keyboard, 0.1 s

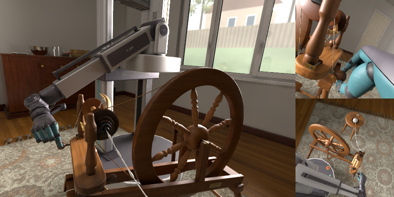R -292 314 523, 51 82 -27, 39 -50 -77, 5, tips 15 30 121, 17 64 123, 6 35 84, -9 31 76, -18 32 68. Camera 887, 2 23 97, 100 -7 0

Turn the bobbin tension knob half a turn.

> r1 w1 i2 j1 x5 thumb 0 2 -1 index 1 -3 -1 middle 0 -1 -2 ring 0 -1 -2 little 0 1 -2
